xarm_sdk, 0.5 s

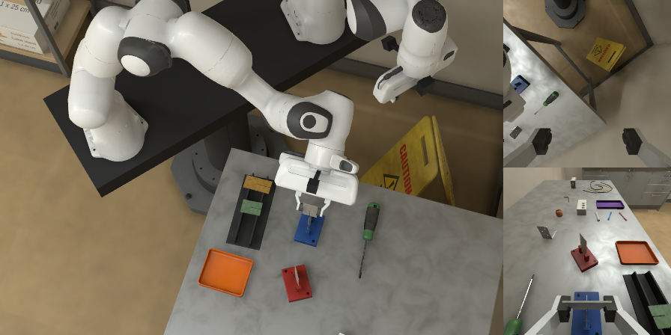R 632 -76 142, 56 -67 -49, -77 -64 0, 36. L 566 245 321, 0 0 -100, 0 100 0, 80. Camera 1180 -481 1869, -38 18 -91, 53 84 -5
right.set_servo_cartesian([632.4, -76.0, 141.6, 179.5, -60.4, -49.6])
right.set_gripper_position(378)
left.set_servo_cartesian([565.7, 244.9, 321.3, -180.0, 0.0, 180.0])
left.set_gripper_position(850)

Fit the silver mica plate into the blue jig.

right.set_servo_cartesian([632.1, -75.7, 127.9, 179.5, -60.3, -49.5])
right.set_gripper_position(271)
left.set_servo_cartesian([565.6, 244.9, 321.3, -180.0, 0.0, 180.0])
